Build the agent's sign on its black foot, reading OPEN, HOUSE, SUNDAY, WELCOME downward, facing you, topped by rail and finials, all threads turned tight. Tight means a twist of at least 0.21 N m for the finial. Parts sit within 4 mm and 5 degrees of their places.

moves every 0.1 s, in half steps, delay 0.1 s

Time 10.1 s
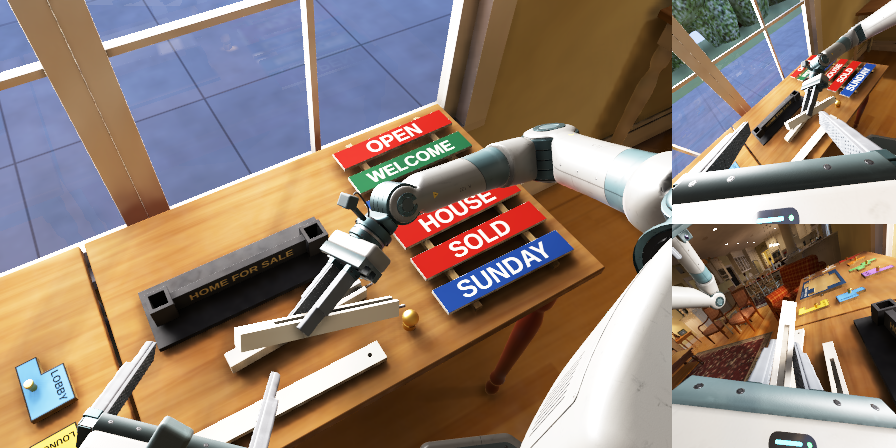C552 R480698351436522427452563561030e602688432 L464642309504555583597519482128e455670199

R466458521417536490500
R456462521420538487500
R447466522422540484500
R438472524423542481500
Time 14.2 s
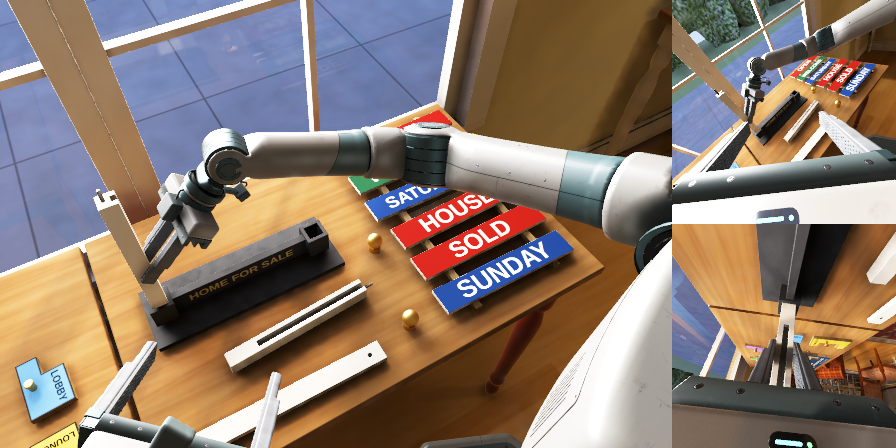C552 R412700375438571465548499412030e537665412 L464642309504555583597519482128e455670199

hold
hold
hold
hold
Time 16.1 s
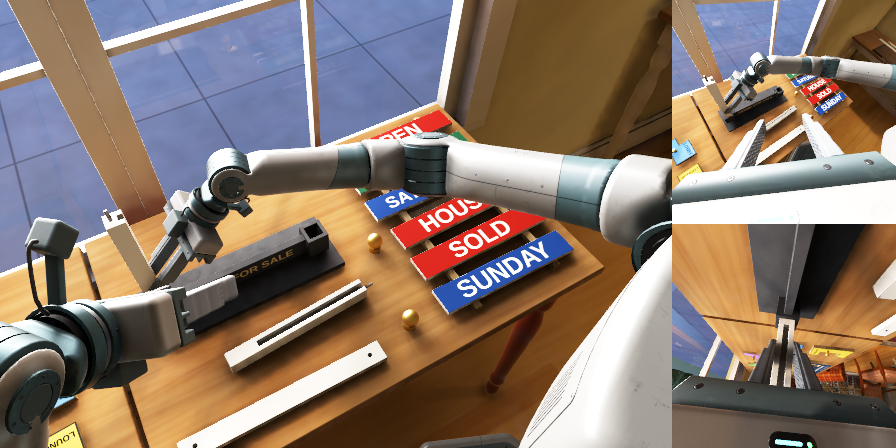C552 R412711375438571465548499413031e539669410 L463629329527575560593463504062e432641240

L587508568422454455500e486374615
Re498498497 L588532563420444459500e497402614
R503496500 L585552562419436464500
R516482508 L581578563420428473500
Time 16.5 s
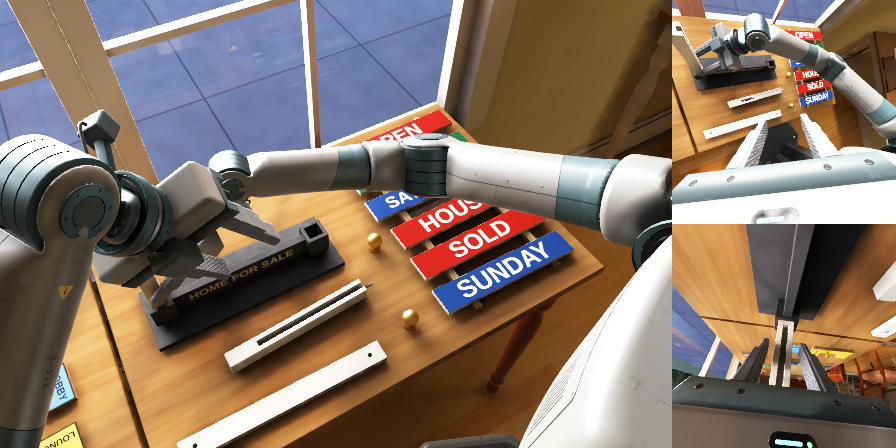C552 R412711375438571465548500413056e538669410 L476631340537587533575452544062e430624259

R534462520 L574600563420420483500
R563450541497500500500 L564624560423416495500
R589446560494500499518 L553640558427412505500
R609464582490498497500 L537654552437414515500
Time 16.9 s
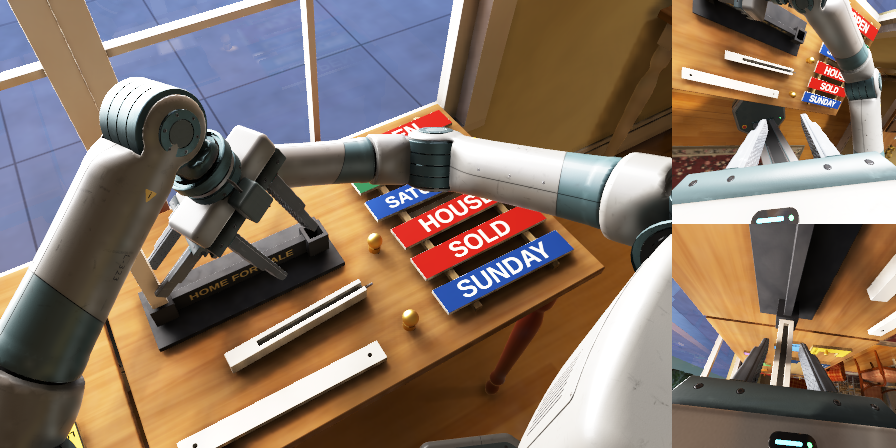C552 R418706379438571465548499412058e545668417 L487647350537593508543475587062e433622277

R621486599487498495500 L522662548444418525500
R629504610487498495500 L506668540454424535500
R633514612488498496500 L493670535461430542500
R635516613489496498500 L479670529470436548500
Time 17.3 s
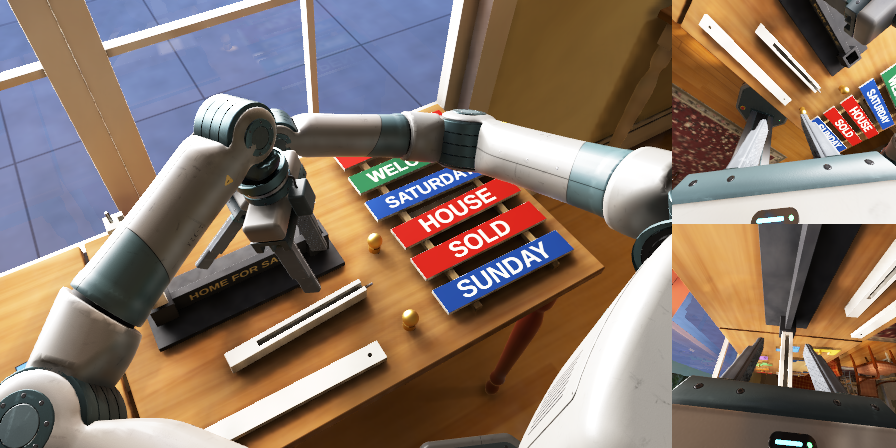C552 R436704395440570461548493413074e563671429 L490673358524597492501508600062e437626291

R636518610492496499500e626510554 L468670525476442553500
R636518610e625504546 L453666521483448559500
R636518610494498499500e624500540 L443662516489456564500
R636520607e623500533 L435648512492464569500
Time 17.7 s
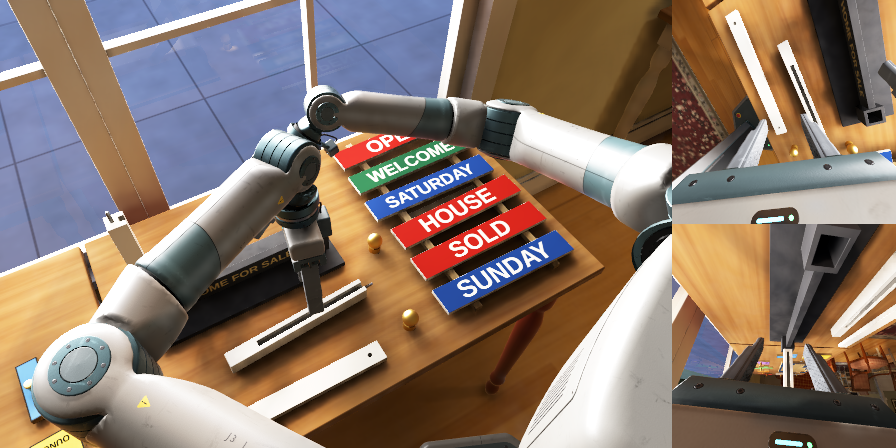C552 R457707413441568457550489414074e584672438 L485700362500598482466517592062e443633302

R638518606e622496527 L433628508495474569500
R640520605500498500500e621492523 L437598505496480561500
R641518604503500500500 L451570503497488548500
R640518602506500501500 L468540500499492530500
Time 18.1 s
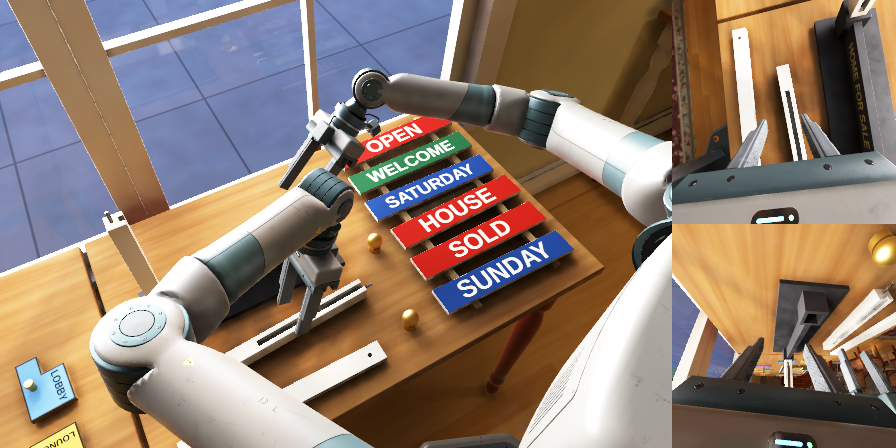C552 R479710430441568456550488414074e605671442 L474721364469592475448505585062e450639313

R642516601507500500500 L483520497
R642516601509500499500
R643516600508500497500
R645518599509500496500
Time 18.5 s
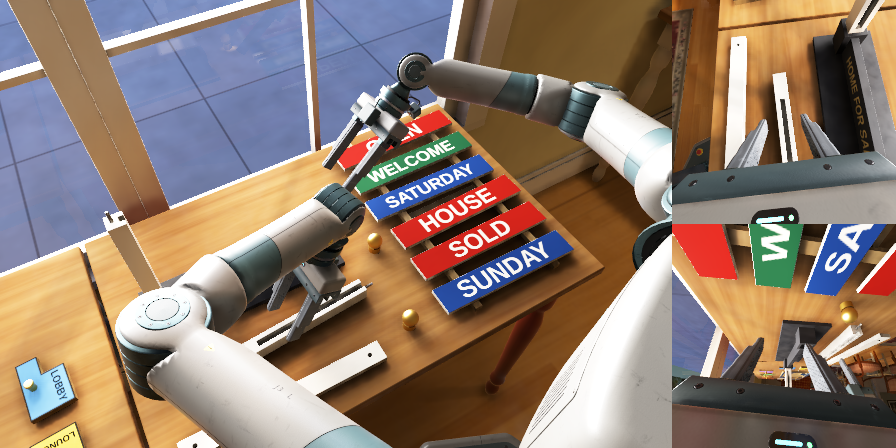C552 R501713447441569459550491414074e623668443 L472725364461588474445501584062e451641314

R646522600511500495500e585466499
R647526597513500494500e579464498
R647528597513500494500e573464495
R646530593513500494500
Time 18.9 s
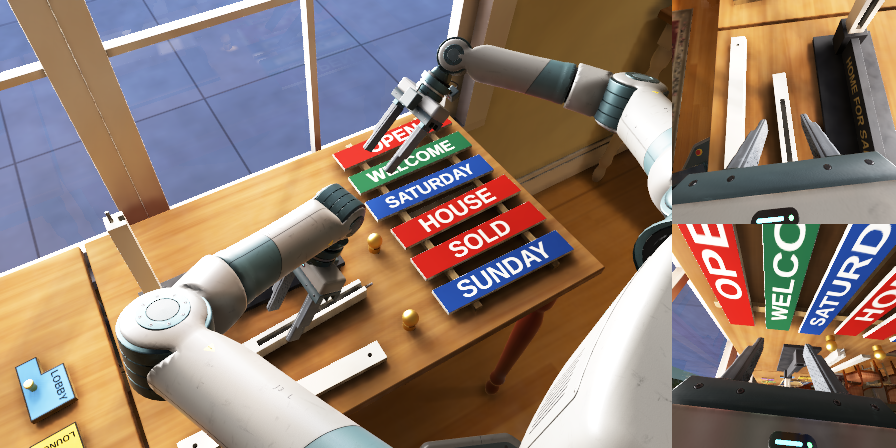C552 R525717463442573463550495413074e637662443 L472725364461588474445501584062e451641314

R643530593514502492500
R626526578511502492500
R602520562510502493500
R568512541507500495500
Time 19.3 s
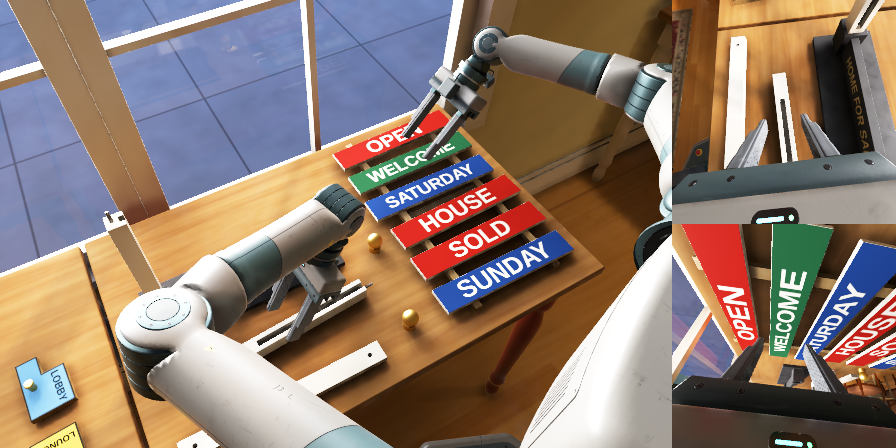C552 R548722479445577468549499413074e646658441 L472725364461588474445501584062e451641314

R537506521505500497500
R515500507
hold
hold
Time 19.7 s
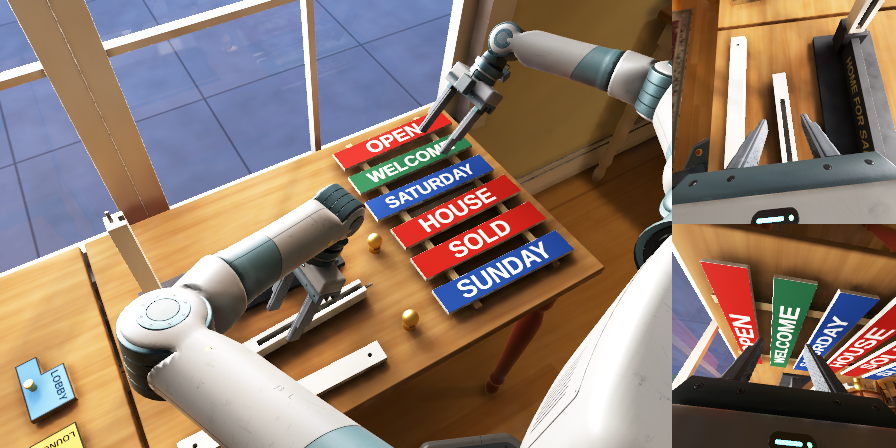C552 R552724482446579470549500413074e648657441 L471725364461589474445501584062e451641314

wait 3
R497498495
L501498494
hold
hold
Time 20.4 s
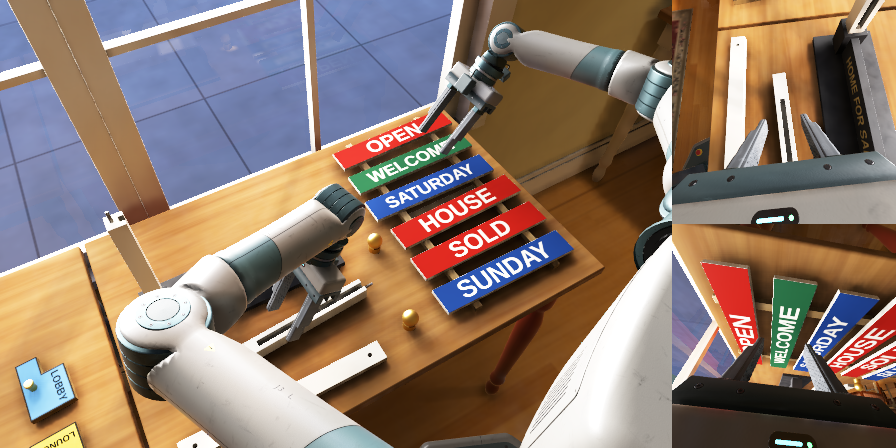C552 R552724481446579470549500413074e648657441 L472725364461588474445501584062e451641314

L500498497
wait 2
L495520496
L490542492501500502500
L486560490
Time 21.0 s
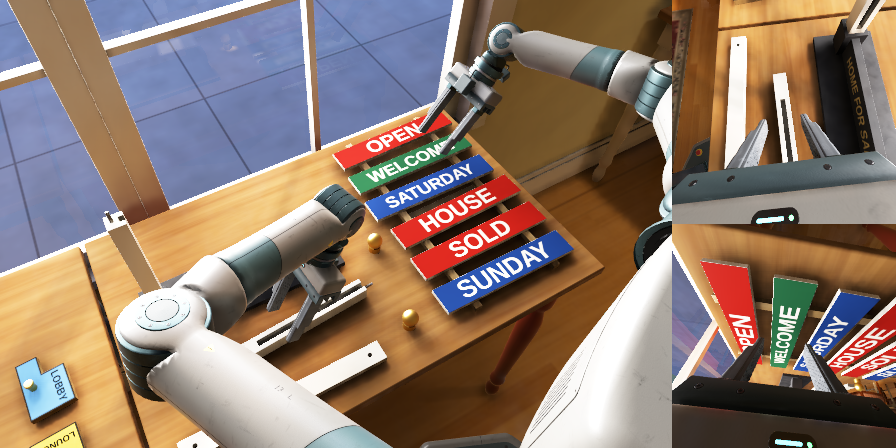C552 R552724481446579470549500413074e648657441 L471726364461589474446500584062e451642314

L484562492
L490546492501502502500
R500496497 L494524495501502502460
L498508497500502500460
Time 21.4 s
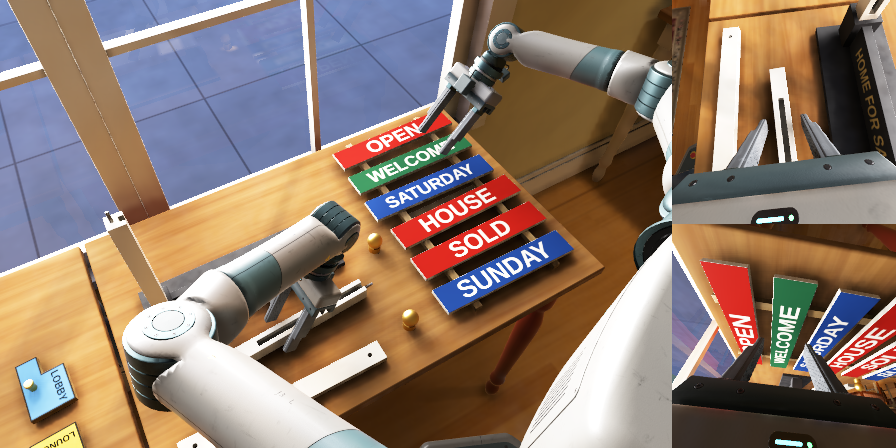C552 R552724481446579470549500413074e648657441 L469735363460588474446500584062e452647313

L500502497500500500460
L500500497500500500468
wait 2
L500494497
L500472497
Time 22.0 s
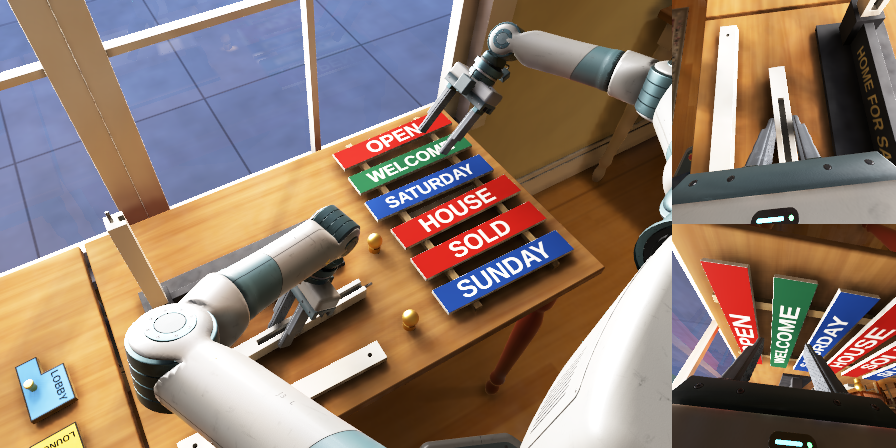C552 R552724481446579470549500413074e648657441 L469735363460588475446500584030e452647313

L501444502502502496500
L499412516506506484500
L499392530510512469500
L503382547518514453500
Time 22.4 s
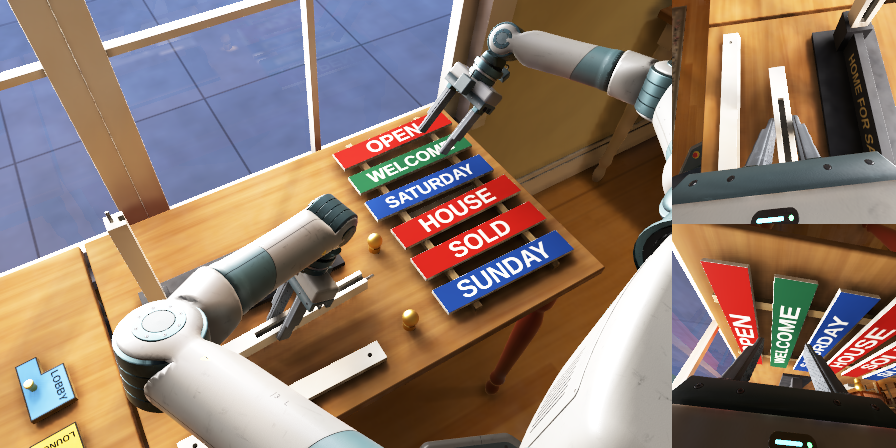C552 R552724481446579470549500413074e648657441 L469725365466591478449502586030e448641310

L511382558525514441500
L520394564530510435500
L525408568533506433500
L531422569535504431500
